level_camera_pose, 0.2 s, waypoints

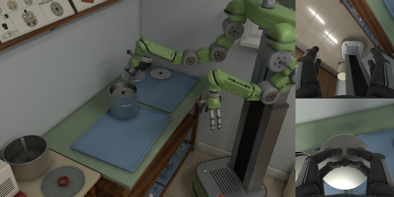R -105 956 1727, -32 91 25, 63 1 78, 8, tips 19 -12 130, 18 12 130, -18 15 132, -18 -15 132. L 337 949 1212, 0 100 0, -27 0 96, 126, tips 18 74 147, 18 -74 147, -18 -74 147, -18 74 147. Base. Camera 1177, 0 56 83, 100 -1 0
R474739682468591525563501578008t500500500i500500500m500500500r500500500 L584737553500600500473500596126t500500500i500500500m500500500r500500500 B500500500

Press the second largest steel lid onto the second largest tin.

R464732656465591520550500587009m500493496r500507497
